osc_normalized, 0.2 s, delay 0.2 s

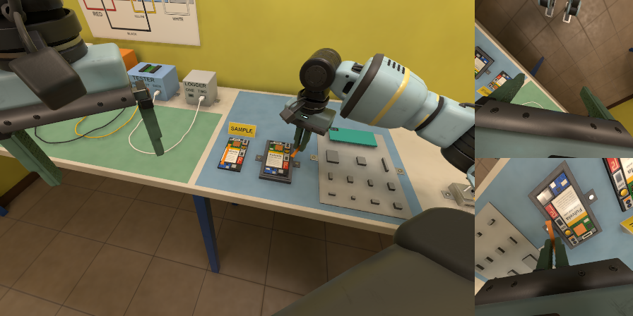R 521 -376 60, 0 0 -100, 89 46 0, 7. L 431 33 263, 0 0 -100, 0 100 0, 110. Base. Camera 192 -34 453, 64 -30 -71, -42 -91 0

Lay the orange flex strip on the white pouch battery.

[0.044, 0.151, -0.071, -0.004, 0.004, 0.239, 0.89, 0.000, 0.000, 0.000, 0.000, 0.000, 0.000, -1.00, 0.000, 0.000, 0.000]
